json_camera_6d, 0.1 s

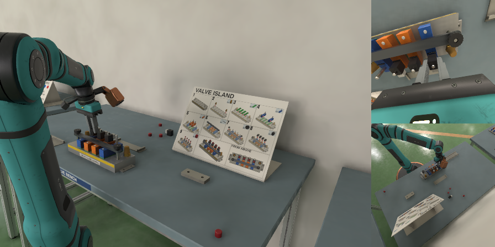R -384 23 1091, 7 90 44, -80 -21 56, 21. Camera 469, 4 -95 -31
{"arm": {"position": [-0.384, 0.023, 1.091], "rotation": [-0.591, 0.388, -0.707, -0.804, -0.210, 0.556], "gripper": 0.021}}

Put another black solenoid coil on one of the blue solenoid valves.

{"arm": {"position": [-0.384, 0.028, 1.092], "rotation": [-0.591, 0.390, -0.707, -0.804, -0.210, 0.556], "gripper": 0.010}}
